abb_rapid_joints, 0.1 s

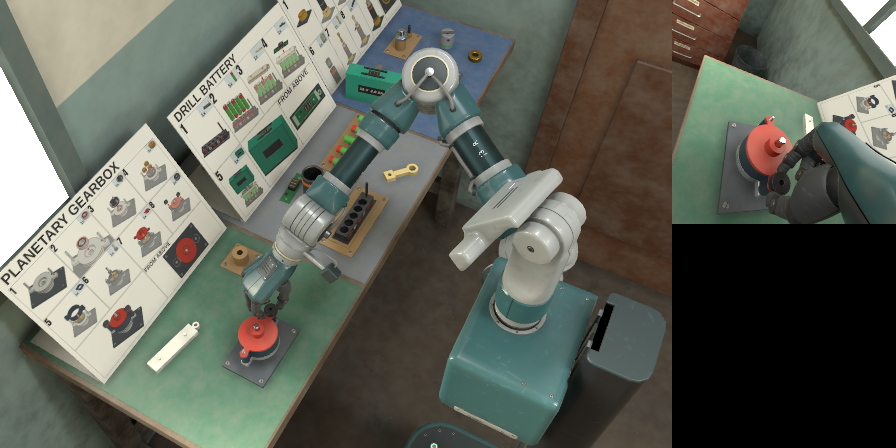R joints 117 31 -126 115 -94 26 -155, 477 40 87, 1 1 -100, 48 88 1, 12, tips 15 27 125, 15 64 126, 7 44 74, -10 40 66, -21 39 59. Torso joints 667. Base. Camera 39 548 1265, 29 -51 -81, -88 -47 -2
MoveAbsJ [116.5,30.7,-126.2,114.5,-93.7,25.7,-155.4], vmax, fine, tool0;
g_MoveTo 11.9;
Set_thumb [15.3,27.1,124.8];
Set_index [15.5,64.3,126.1];
Set_middle [6.6,43.7,74.4];
Set_ring [-9.5,40.0,66.1];
Set_little [-21.4,39.2,59.5];
Set_torso [666.9];
Set_base [0.0,0.0,0.0];

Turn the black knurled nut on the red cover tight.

MoveAbsJ [116.9,30.3,-126.2,115.2,-97.9,26.9,-148.9], vmax, fine, tool0;
g_MoveTo 0.0;
Set_thumb [15.3,34.2,122.8];
Set_index [15.9,56.1,123.1];
Set_middle [6.6,43.8,72.9];
Set_ring [-9.6,40.1,65.5];
Set_little [-21.3,39.2,58.5];
Set_base [0.0,0.1,0.0];
